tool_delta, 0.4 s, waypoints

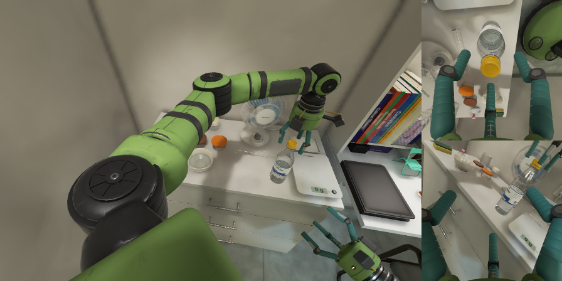R 302 540 211, -57 0 82, 41 -87 28, 102. L 282 445 434, 1 100 0, 26 0 -97, 70. Camera 662, 0 71 71, 100 0 0

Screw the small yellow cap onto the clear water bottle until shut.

R500500500 L495503449504508500532
